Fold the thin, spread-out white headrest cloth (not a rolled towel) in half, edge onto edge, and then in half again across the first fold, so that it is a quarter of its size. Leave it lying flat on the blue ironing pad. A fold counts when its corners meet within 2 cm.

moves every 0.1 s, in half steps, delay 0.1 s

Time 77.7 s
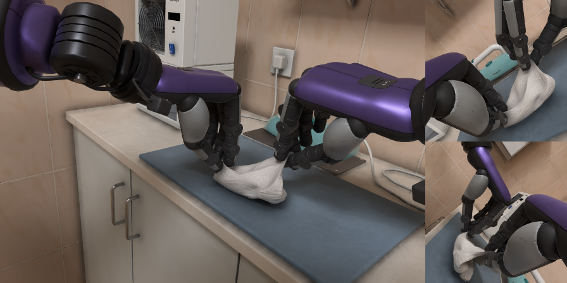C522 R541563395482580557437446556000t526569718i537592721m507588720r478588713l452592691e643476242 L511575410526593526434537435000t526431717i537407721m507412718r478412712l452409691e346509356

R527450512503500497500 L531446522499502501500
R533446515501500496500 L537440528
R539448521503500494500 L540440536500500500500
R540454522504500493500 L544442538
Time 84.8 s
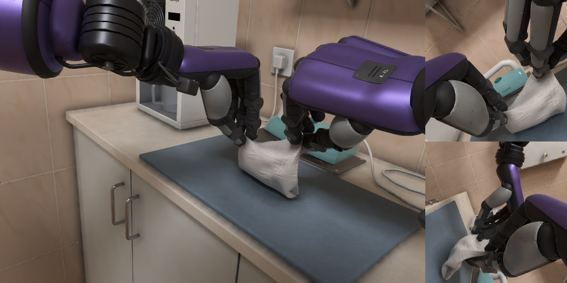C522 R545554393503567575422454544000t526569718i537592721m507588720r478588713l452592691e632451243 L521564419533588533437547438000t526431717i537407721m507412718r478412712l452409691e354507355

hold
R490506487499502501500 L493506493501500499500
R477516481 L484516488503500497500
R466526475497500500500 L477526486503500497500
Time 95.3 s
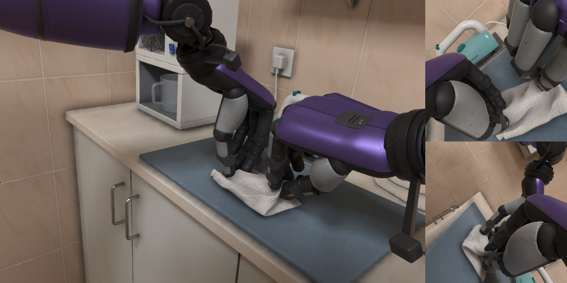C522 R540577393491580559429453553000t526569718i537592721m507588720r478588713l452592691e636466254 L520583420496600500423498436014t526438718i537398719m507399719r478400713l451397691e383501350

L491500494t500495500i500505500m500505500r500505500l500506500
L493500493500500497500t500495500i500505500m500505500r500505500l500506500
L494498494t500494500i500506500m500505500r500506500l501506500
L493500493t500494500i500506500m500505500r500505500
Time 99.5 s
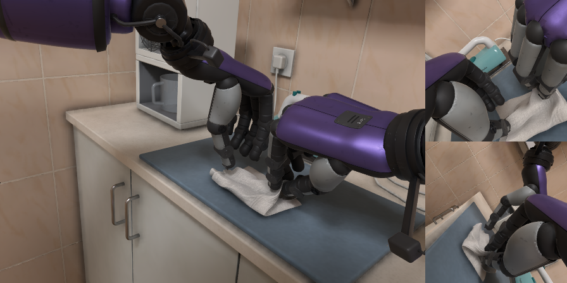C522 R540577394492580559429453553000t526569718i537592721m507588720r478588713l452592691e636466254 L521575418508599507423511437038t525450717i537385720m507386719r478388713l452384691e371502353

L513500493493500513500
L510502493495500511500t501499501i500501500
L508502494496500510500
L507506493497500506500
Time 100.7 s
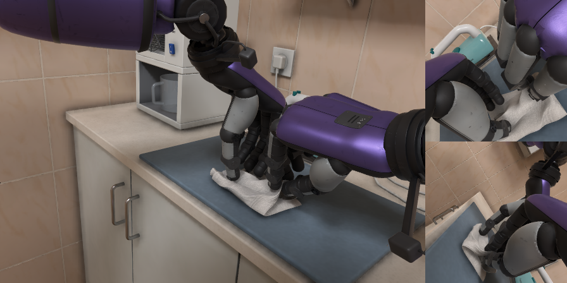C522 R540577394492580559429453553000t526569718i537592721m507588720r478588713l452592691e636466254 L524582416495600498423495436039t526450718i537385719m507385719r478385713l452382691e388503349

hold
hold
hold
L499498496
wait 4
L500500497
L500500497499500501500
L499500496
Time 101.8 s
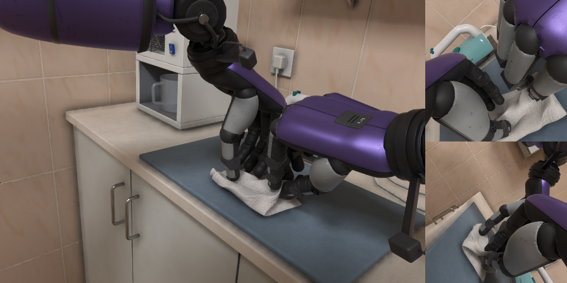C522 R540577394492580559429453553000t526569718i537592721m507588720r478588713l452592691e636466254 L524582416495600498423495436039t526450718i537385719m507385719r478385713l452382691e388503349

L500500497
L499500496501500501500
L499500496
hold
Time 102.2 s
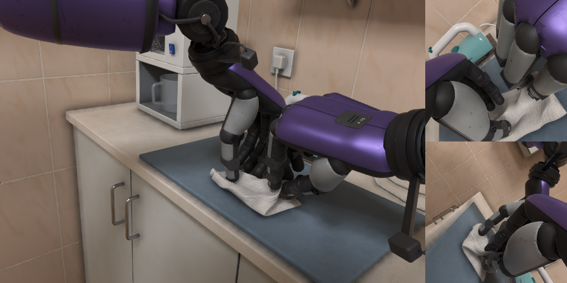C522 R540577394492580559429453553000t526569718i537592721m507588720r478588713l452592691e636466254 L524583416494600498423494436039t526450718i537385719m507385719r478385713l452382691e389503348

L500500497
hold
L499500496t500501500
hold
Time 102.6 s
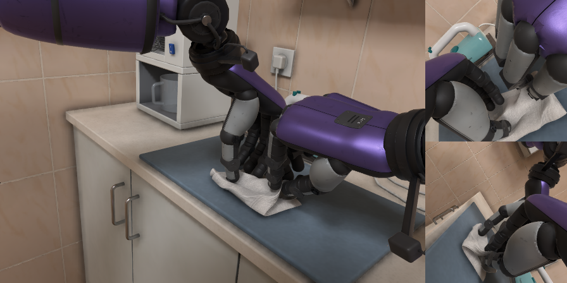C522 R540577394492580559429453553000t526569718i537592721m507588720r478588713l452592691e636466254 L524583416493600498423494436039t526451718i537385719m507385719r478385713l452382691e390503348

hold
hold
Lt500495500i500505500m500505500r500505500l500506500
L497498494501500499500
L496498493501500496500t500495500i500505500m500505500r500506500l500506500
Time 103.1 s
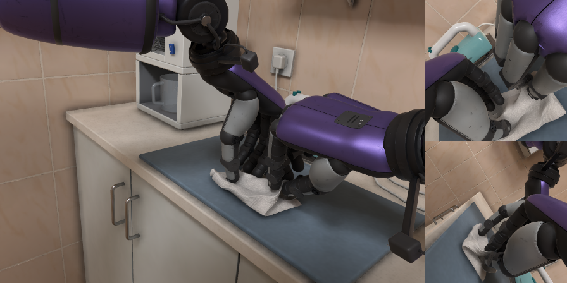C522 R540577394492580559429453553000t526569718i537592721m507588720r478588713l452592691e636466254 L524583416493600498423494436035t526449718i537388720m507388719r478388713l452385691e389503348

L493498493t500495500i500505500m500505500r500506500l500506500
L493498496501500499500t500495500i500505500m500505500r500505500l500506500
L494498494t500495500i500506500m500505500r500506500l500506500
L496500493t500495500i500506500m500505500r500506500l500506500
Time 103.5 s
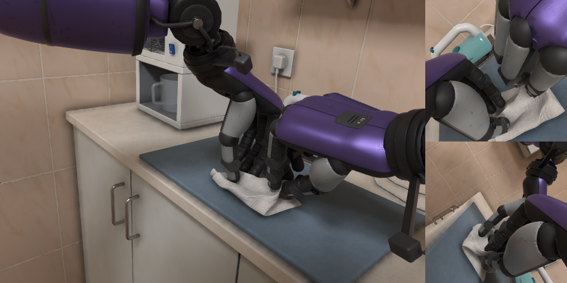C522 R540577394491580559429453553000t526569718i537592721m507588720r478588713l452592691e636466254 L523583416496600500423496436022t527443718i537394720m507394719r478395713l452393691e386503350

L496500493500502500500t500495500i500506500m500505500r500506500l500506500
L494498494t500494500i500506500m500505500r500506500l500506500
L494498494t500494500i500506500m500505500r500506500l500506500
L494500494t499494500i500507500m500505500r500506500l501506500
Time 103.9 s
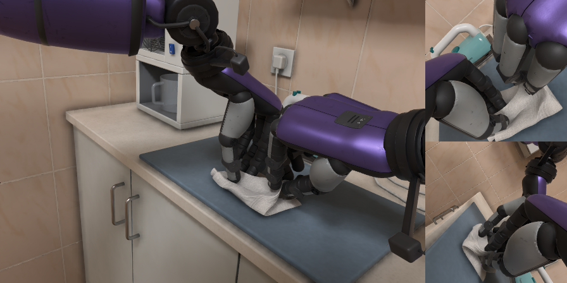C522 R540577394491580559429453553000t526569718i537592721m507588720r478588713l452592691e636466254 L522583415496600500423497436010t527437718i537401720m507400719r478403713l451401692e384503350

L494500494501500499500t499493499i500507499m500506499r500506500l501506500
L494500494t499492499i499509499m500506499r500506500l500505500
L494500494t500497499i499508499m500506500
L496500496i499504499m500505500
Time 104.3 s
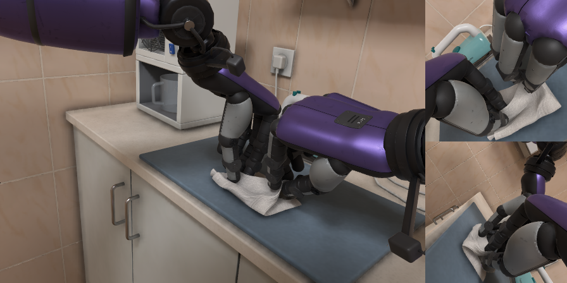C522 R540577394491580559429453553000t526569718i537592721m507588720r478588713l452592691e636466254 L521583414497600500423498436001t526433719i537406721m507406720r478410713l452408692e382503351

L497500494m500506500
L499500496t501488497i500509497m500502498
Lt501479494i499515495m500504497
Lt502471490i498519493m501505496
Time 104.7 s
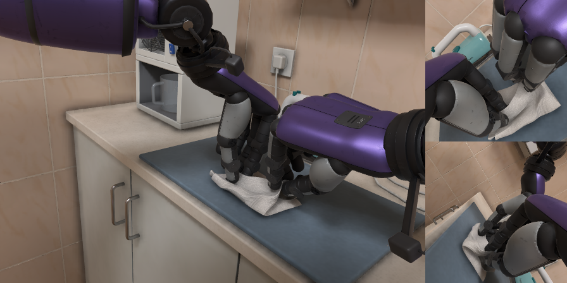C522 R540577394491580559429453553000t526569718i537592721m507588720r478588713l452592691e636466254 L521583414496600500423497436000t527434718i537407721m507409720r478411713l451408692e381503351

Lt502471490i498519493
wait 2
L499494496503500497500
L497488497504498496500
L496480499506498491500
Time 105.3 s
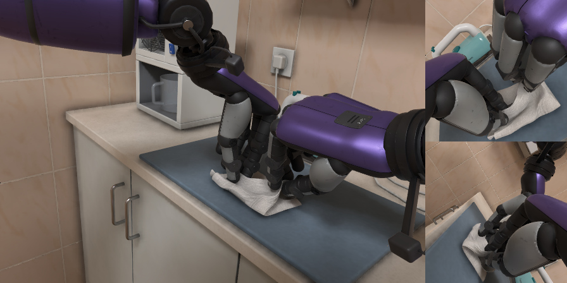C522 R540577394491580559429453553000t526569718i537592721m507588720r478588713l452592691e636466254 L521583414497600501423498436000t527433718i538407721m507408719r478411713l451408692e381502351

L494476497508498489500
L494476497510498487500
L496478496508500486500
L497480497508500486500
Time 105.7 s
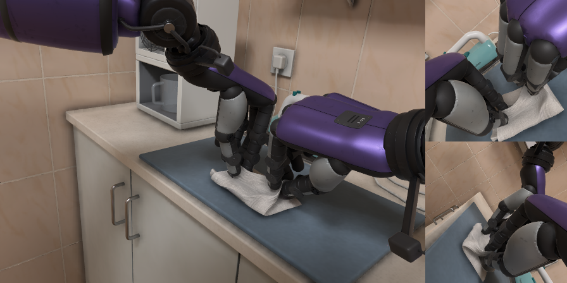C522 R540577394491580559429453553000t526569718i537592721m507588720r478588713l452592691e636466254 L521578414505600508425509435000t527432718i538407721m507407720r478411713l451408692e373501353

L497482500508500486500
L497486500507500487500
L497490500507502490500
L499492499506502491500
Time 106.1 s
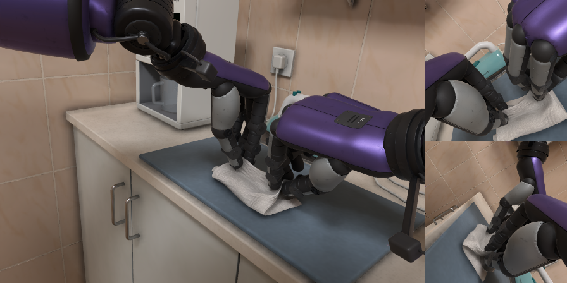C522 R540577394491580559429453553000t526569718i537592721m507588720r478588713l452592691e636466254 L521574415516597515427522436000t527432718i538407721m507407720r478411713l452408692e364502354

L499494499503500494500
L500496497500500497500
hold
hold
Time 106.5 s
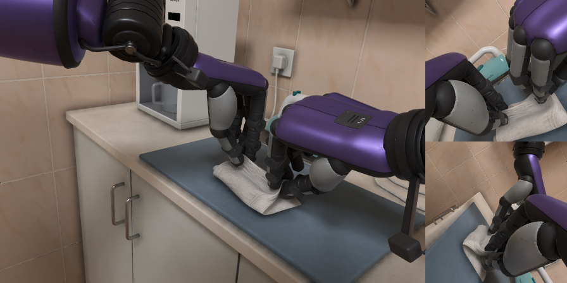C522 R540577394491580559429453553000t526569718i537592721m507588720r478588713l452592691e636466254 L522573415521596518428528437000t527432718i538407721m507407720r478411713l452408692e361504355

L497498497
hold
L497494500503500497500
L496490501506500494500
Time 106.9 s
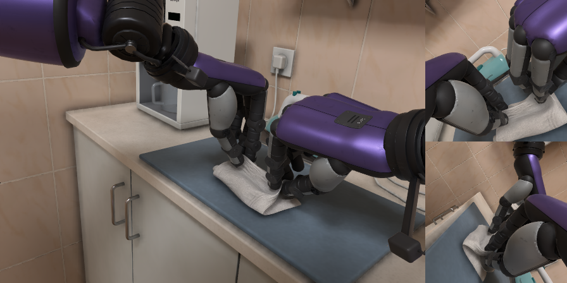C522 R540577394491580559429453553000t526569718i537592721m507588720r478588713l452592691e636466254 L521573415521596518427528437000t527432718i538407721m507407720r478411713l452408692e361504355

L493486504507500493500
L493484507507500493500
L493484507507500493500
L492482509507500493500m500507497
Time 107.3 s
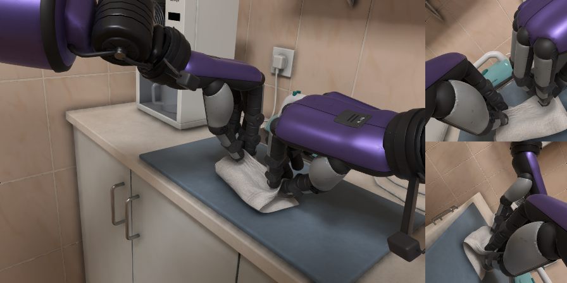C522 R540577394491580560429453553000t526569718i537593721m507588720r478588713l452592691e636466254 L521570417527594523429535439000t527432718i538407721m507408719r478411713l452408692e357506355

L492484509507500493500
L492486506
L493492504501500499500
hold
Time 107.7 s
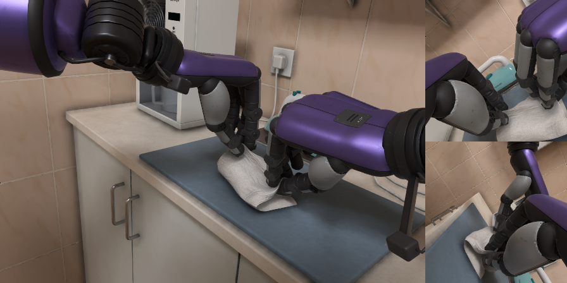C522 R540577394491580560429453553000t527570718i537594722m507588720r478588713l452592691e636467254 L521568418531592526431540440000t527432718i538408721m507408720r478411713l452408692e354509355

hold
hold
hold
hold
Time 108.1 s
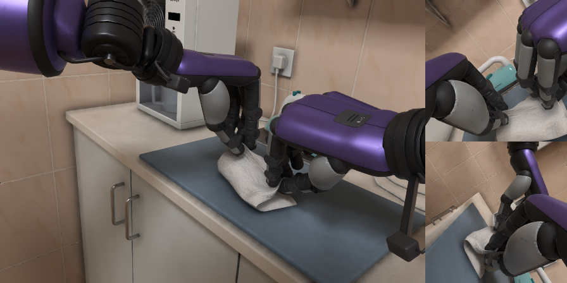C522 R540577394491580560429453553000t527570718i537594722m507588720r478588713l452592691e636467254 L521568418531592526431540440000t527432718i538408721m507408720r478411713l452408692e353509356

R504502496 L500496506504500499500
R506502497 L509496508507500496500
R508500500 L516498510508498491500
R510498501 L519498510510498490500
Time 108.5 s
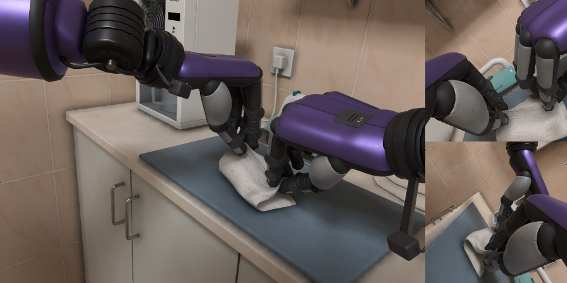C522 R540577395491580560429453553000t527570718i537594722m507588720r478588713l452592691e636467254 L523568419533590528431543442000t527432718i538408721m507408720r478411713l452408692e354511355

R510498501497502497500 L520498508510500490500
R509498503 L523498508510500490500
R506496503 L521498507510498490500
R507498501 L518500504510500490500
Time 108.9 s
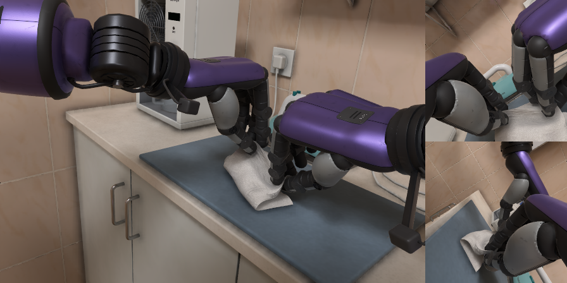C522 R542577396492580559429454554000t527570718i537594721m507588720r478588713l452592691e636466254 L528568421539586534435551444000t527432718i538408721m507408720r478411713l451408692e356518355

R507498501499500499500 L516500504508500491500
L511498503506500494500
R501498499 L506498500
hold
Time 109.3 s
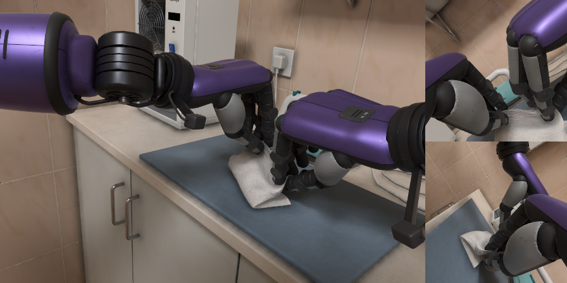C522 R543577397493581559429454554000t527570718i537594721m507588720r478588713l452592691e636466254 L531568422543582537437557447000t527432718i538408721m507408720r478411713l452408692e358525354

L499496499501498499500
L499498499
L500498497501500499500
hold
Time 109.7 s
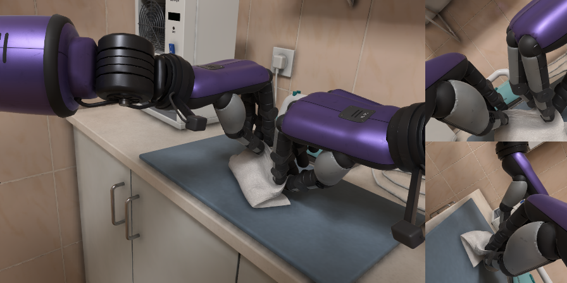C522 R543577397493581559429454554000t527570718i537594721m507588720r478588713l452592691e636466255 L531568422543582538438557447000t527432718i538408721m507408720r478411713l452408692e358526354

hold
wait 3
R499496496500500500500 L501506499500502500500
R496496496501502501500 L501514499501504499500
R494498494501504501500 L500520497500506497500
